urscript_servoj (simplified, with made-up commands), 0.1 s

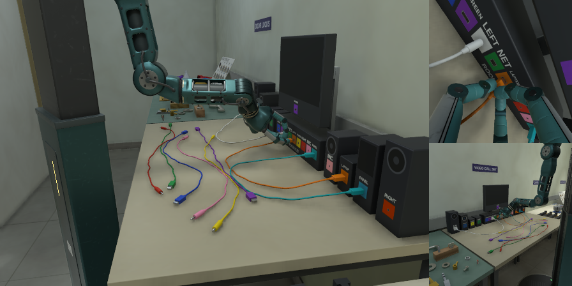R joints 36 0 86 41 -66 26, 496 -200 905, 71 -39 -59, -16 -90 41, 7, tips 0 -16 152, -2 -1 144, -15 9 152. Torso joints 824. Base. Camera -306 -850 1210, 58 75 -30, 79 -62 -3
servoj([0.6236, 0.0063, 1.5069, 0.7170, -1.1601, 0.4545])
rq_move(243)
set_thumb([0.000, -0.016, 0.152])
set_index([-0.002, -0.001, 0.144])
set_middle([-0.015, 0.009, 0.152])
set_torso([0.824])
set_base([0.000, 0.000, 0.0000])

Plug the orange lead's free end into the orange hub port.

servoj([0.6195, 0.0149, 1.4918, 0.7179, -1.1530, 0.4530])
rq_move(255)
set_thumb([0.000, -0.002, 0.145])
set_index([-0.001, -0.002, 0.144])
set_middle([0.004, -0.002, 0.142])
set_base([0.000, 0.000, -0.0001])
